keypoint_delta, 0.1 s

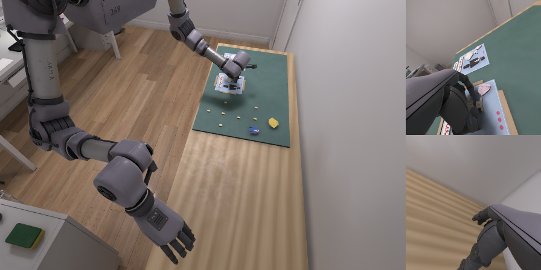R -64 614 161, 0 100 0, 84 0 -54, 96, tips 15 -12 123, 26 105 124, 5 106 125, -16 106 122, -40 102 103. L 205 819 1048, 0 100 0, 14 -1 -99, 11, tips 15 -28 108, 22 -65 110, 5 -43 74, -11 -40 66, -27 -37 59. Base. Camera 1654, 2 79 61, 100 -3 0

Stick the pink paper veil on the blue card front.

Rt500500500 L506494502497500505499500496t500500500i500500500m500500500r500500500l500500500 B500500500
